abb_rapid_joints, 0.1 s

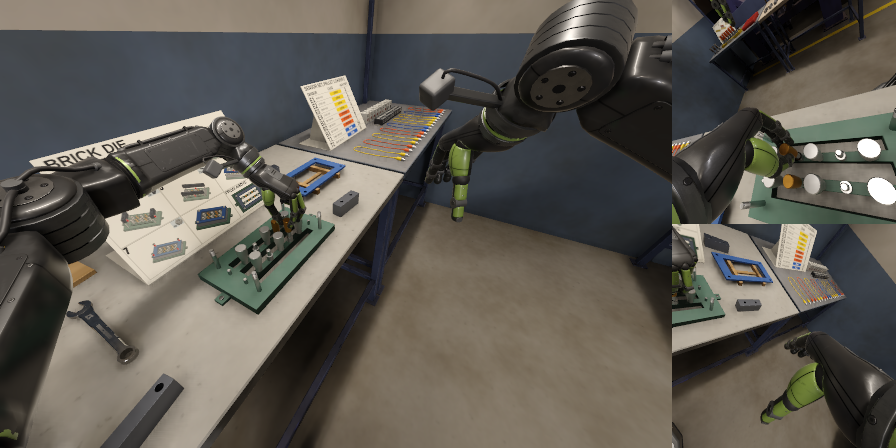R joints 111 48 -73 112 82 -98 62, 457 -183 230, 0 0 -100, 100 0 0, 96, tips 15 -12 123, 21 106 124, 4 106 125, -13 107 122, -28 104 102. L joints 101 26 -102 54 139 -79 -71, 569 122 85, -5 -3 -100, 8 100 -3, 10, tips 14 -34 124, 24 -58 126, 6 -61 125, -10 -43 56, -22 -42 51. Torso joints 310. Base. Camera 109 0 441, 78 0 -62, 0 -100 0
T_ROB_R: MoveAbsJ [110.6,48.3,-73.3,112.0,81.6,-98.0,61.6], vmax, fine, tool0;
T_ROB_R: g_MoveTo 96.0;
T_ROB_R: Set_thumb [14.9,-12.0,123.1];
T_ROB_R: Set_index [21.1,105.6,124.2];
T_ROB_R: Set_middle [3.9,106.3,125.3];
T_ROB_R: Set_ring [-12.6,106.7,121.6];
T_ROB_R: Set_little [-28.1,104.3,102.2];
T_ROB_L: MoveAbsJ [101.1,26.4,-101.8,53.5,139.4,-79.0,-71.0], vmax, fine, tool0;
T_ROB_L: g_MoveTo 10.4;
T_ROB_L: Set_thumb [14.2,-34.2,124.2];
T_ROB_L: Set_index [24.0,-58.3,126.0];
T_ROB_L: Set_middle [6.0,-61.0,124.9];
T_ROB_L: Set_ring [-9.7,-42.7,56.0];
T_ROB_L: Set_little [-21.9,-41.7,50.6];
Set_torso [310.3];
Set_base [0.0,0.0,0.0];

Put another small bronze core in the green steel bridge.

T_ROB_L: MoveAbsJ [100.1,26.7,-101.5,53.8,139.2,-78.4,-71.3], vmax, fine, tool0;
T_ROB_L: g_MoveTo 0.1;
T_ROB_L: Set_thumb [16.6,-54.4,117.1];
T_ROB_L: Set_index [21.4,-46.9,120.9];
T_ROB_L: Set_middle [5.3,-52.0,120.9];
T_ROB_L: Set_ring [-9.7,-42.9,55.9];
T_ROB_L: Set_little [-21.5,-41.7,50.6];
